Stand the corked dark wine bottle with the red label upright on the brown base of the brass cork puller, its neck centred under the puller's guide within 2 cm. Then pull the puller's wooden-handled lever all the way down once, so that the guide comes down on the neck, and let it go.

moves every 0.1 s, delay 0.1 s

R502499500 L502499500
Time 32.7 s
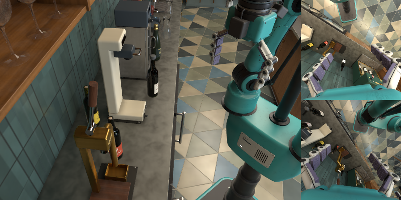C542 R554581465500600500562500421116e629581473 L550591370500600500561500421116e628587391

L499504504500501501500
L494512509499501502500
L489523516498502504500
L484532521498503506500
L480539526497505507500
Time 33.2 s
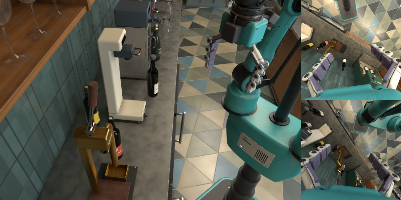C542 R554581464500600500562500421116e629581473 L547596374497600499560501420116e634584394

R502498501 L477544529497505508500
L474548531497506508500
L473549532497506508500
L473549532497506508500
L474549532497505509500
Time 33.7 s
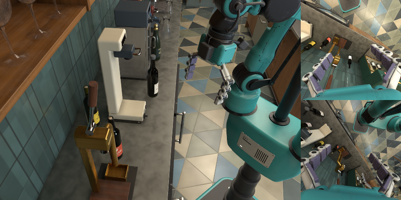C542 R554581465500600500562500421116e629581473 L535618387486599494553503415116e647580399

L475549533497505509500
L475549533497506509500
L474549532497506508500
L473549532497506508500
L473549531497506508500
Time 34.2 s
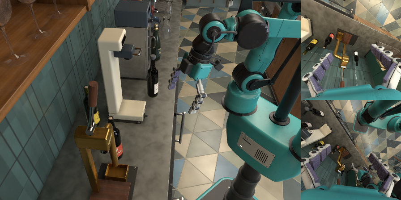C542 R554581465500600500562500421116e629581473 L523641402472596491545504411116e648580401

L474549532497506509500
L475549532497505509500
L475549533497505508500
L475549532497505508500
L474549532497506508500
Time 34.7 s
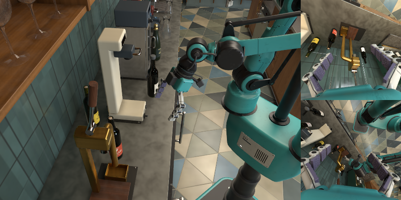C542 R554581465500600500562500421116e629581473 L510665417460591488537505407116e639582405

L474549532497506508500
L474548532497506508500
L474548532497506508500
L474548532497506508500
L474549532497506508500
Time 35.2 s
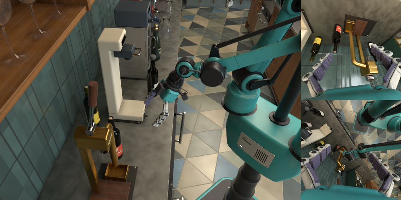C542 R554581465500600500562500421116e629581473 L497688431447584488528504404116e623589412

L474549532497505508500
L474549532497506508500
L475549531497506508500
L477545529497505508500
L480539526498504507500
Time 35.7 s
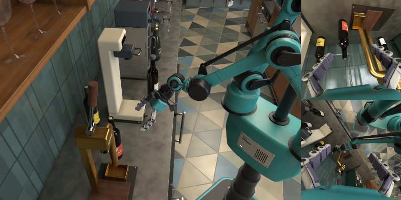C542 R554581465500600500562500421116e629581473 L485711446436576489519501402116e606604422

L484532522498504505500
L487525517498503504500
L492516511499502503500
L497507506
hold
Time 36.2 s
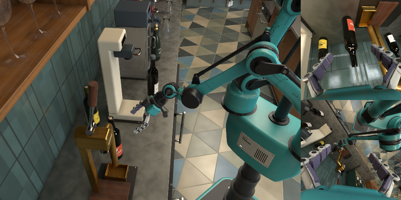C542 R554581465500600500562500421116e629581473 L478724454430571490514500401116e596618429

hold
hold
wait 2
L502497499
L503496499
hold
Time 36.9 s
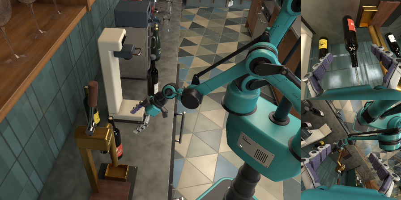C542 R554581465500600500562500421116e629581473 L477725455430571490514500401116e596618429

hold
hold
hold
L493504499
L484511498
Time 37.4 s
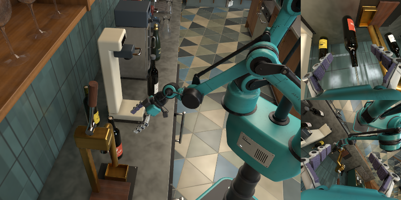C542 R554581465500600500562500421116e629581473 L478724454430571490514500401116e596618429

L474518496
L468522495500501500495
L467522495
L470521495500500500491
L473519496
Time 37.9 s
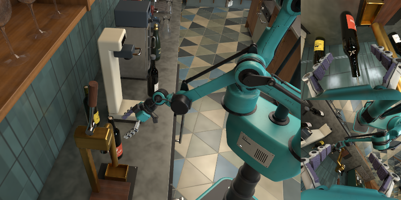C542 R554581465500600500562500421116e629581473 L464734453430571490513500401111e589629429

L476517496500500501497
L479514496
L483511496
L490506498
hold
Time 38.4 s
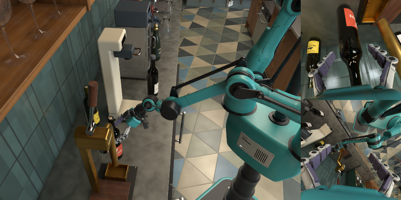C542 R554581465500600500562500421116e629581473 L454741451430571490514500401104e583643429

hold
L502498500500500500460
L502498500500500500460
L501498500500500500460
hold
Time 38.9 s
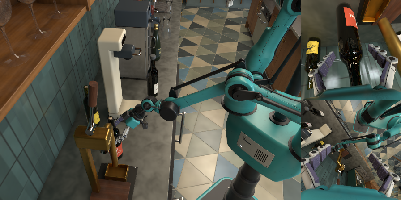C542 R554581465500600500562500421116e629581473 L453742451430571490514500401101e583645428

L501498499500500500460
L502498499500500500460
L502497499500500500490
L502489500500500500490
L502480500500500500490
